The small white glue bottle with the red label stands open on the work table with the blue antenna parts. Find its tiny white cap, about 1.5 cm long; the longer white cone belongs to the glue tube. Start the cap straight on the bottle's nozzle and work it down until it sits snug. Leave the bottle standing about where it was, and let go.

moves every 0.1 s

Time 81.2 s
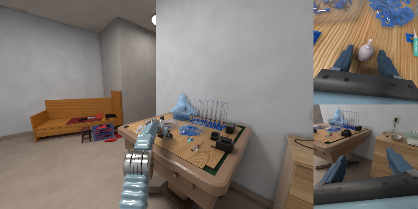C511 R608563241533507594592473470094e537585131 L524600454549561563579500439058e486571338

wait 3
L497495496
L495492491500501500500
L493487483500502500500
L495486477
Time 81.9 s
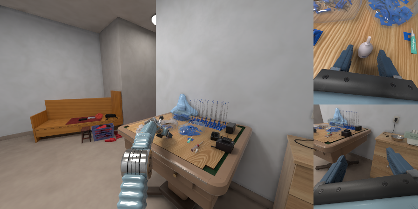C511 R608563241533507594592473470094e537585131 L522598451549561562579500438058e484568335

L500483468500502500500
L509483462499503501500
L520484460499503501500
L530488462499503501495
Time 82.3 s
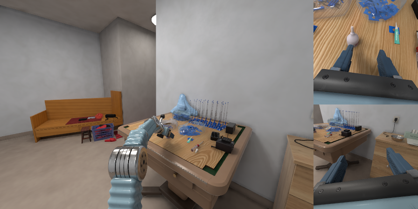C511 R608563241533507594592473470094e537585131 L525592438551561561577500436058e480559324

L537492466499503501500
L540495471499503501495
L542497475499503501495
L544498477499503501495
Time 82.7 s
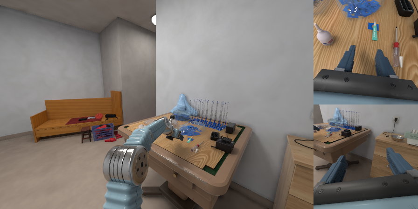C511 R608563241533507594592474470094e537585131 L541591426552562558574500433049e481555317

L543500481499503501495
L542501484499503500495
L536502488499503500495
L532503491499503500495
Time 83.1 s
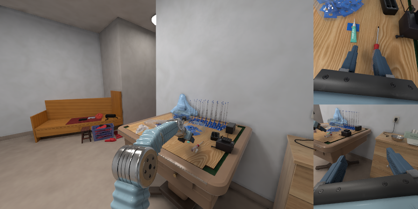C511 R608563241533507594592474470094e537585131 L557591419554563555571500430039e487555317

L526504495
L520505498500501500500
L513504500500501500500
L507503501
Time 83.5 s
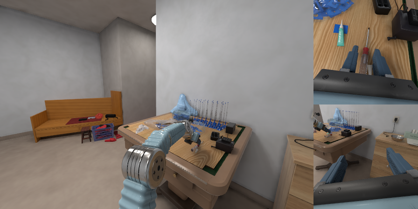C511 R608563241533507594592474470094e537585131 L566594418555564554570500429037e493556318

L502501501500501500500
hold
hold
L500503500
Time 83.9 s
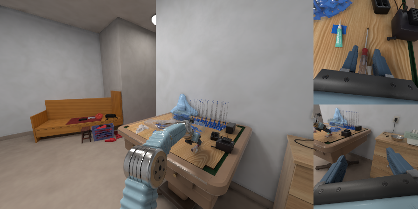C511 R608563241533507594592474470094e537585131 L567595419555564553569500428037e493557319

L501508501
L502513501
L501514501
L500512501
